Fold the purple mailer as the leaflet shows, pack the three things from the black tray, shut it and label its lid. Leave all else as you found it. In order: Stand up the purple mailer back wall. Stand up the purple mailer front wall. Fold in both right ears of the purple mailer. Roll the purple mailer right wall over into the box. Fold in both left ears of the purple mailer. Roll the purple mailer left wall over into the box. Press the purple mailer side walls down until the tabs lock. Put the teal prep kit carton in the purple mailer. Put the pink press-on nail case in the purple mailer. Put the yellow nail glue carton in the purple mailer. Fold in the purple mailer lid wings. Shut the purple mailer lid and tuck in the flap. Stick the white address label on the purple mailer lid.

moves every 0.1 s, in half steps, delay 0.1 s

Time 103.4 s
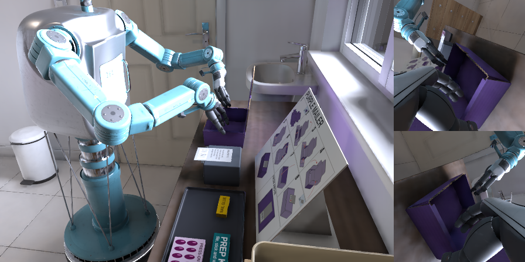C527 R519626497544590496516497599050t515515624i521580626m504579625e441587430 L528625556542590489519503598050t515486624i521421625m504421625e459597626

R495492496502502517500t501512499i499492499m500496499 L504494505503500515500t501488499i500507499m500503500
R495498494502502514500t500504500i500495500m500496500 L504498505502500514500t500496500i500504500m500504500
R496498495503500512500t500504499i500495499 L504500505502500514500t500496500i500505500m500504500
R496500495503500512500t501513497i500490498m500494499 L504500505503502512500t499498500i500504500m500504500
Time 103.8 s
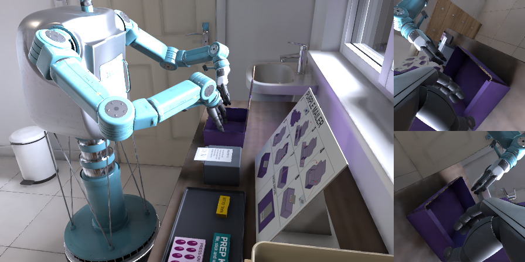C527 R518624497532595497518497598036t515522624i521573625m504575625e444584431 L528624557531595490519504598037t516478624i521426625m504425625e464594624

R495500496502502514500t500502500i500496500m500496500 L504500505503502512500i500505500m500506500
R494500495502502514500t500500501i500498501m500495500 L504498505503500512500t500497500i500504500m500504500
R495498496503500512500t499498502i500499501m500496501 L504498505501500511500t500497500i500504500m500504500
R498500496t500501501m500496500 L502500504501500508500t500497500i500503500m500504500
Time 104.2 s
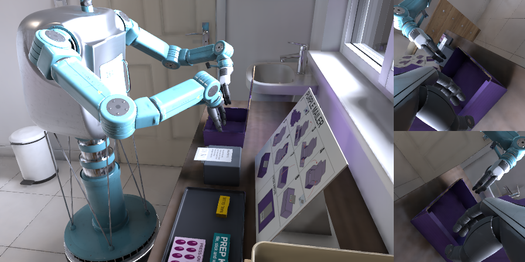C527 R516624496523597499519497598027t515526624i521568625m505569625e445583432 L529624558522597492520503598029t515475624i521432625m504430625e467592621

Rt500506499i500495499m500498499 Lt500497500m500504500
Rt500502500i500499500m500498500 L500500500500500500500t501493499i500505499m500502500
Rt500506498i500496499m500498499 Lt500499500i500501500
Rt500499501i500501501m500499501 Lt500495499i500504499m500502500
